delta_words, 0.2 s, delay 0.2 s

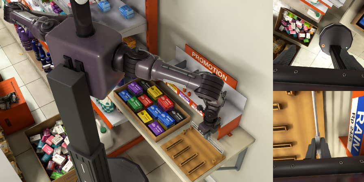R 303 1351 964, 0 100 0, 82 0 57, 9. L -385 1181 1375, 0 100 0, 86 0 -52, 110. Base. Camera 2240, -4 72 70, 100 5 0

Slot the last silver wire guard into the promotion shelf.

R up 54 close 9 L right 0
